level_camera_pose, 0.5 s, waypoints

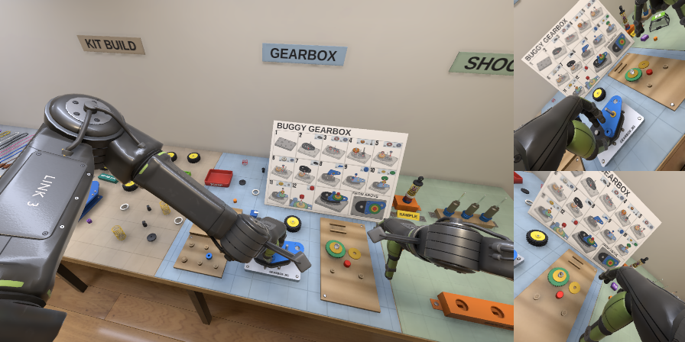R 316 516 293, 0 100 -1, 21 1 98, 96, tips 15 -13 123, 24 105 124, 6 106 125, -10 40 66, -21 39 59. L 40 532 301, 0 100 -1, -46 -1 -89, 23, tips 15 -28 124, 24 -66 125, 6 -66 125, -10 -41 66, -21 -39 59. Base. Camera 627, 0 65 76, 100 0 0
R579629323500600499521501598096t500500500i500500500m500500500r500500500l500500500 L510633325500600499454499411023t500500500i500500500m500500500r500500500l500500500 B500500500

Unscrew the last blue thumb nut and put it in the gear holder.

Rt500501500 L511633325501600499454499411023m500501500r500500499
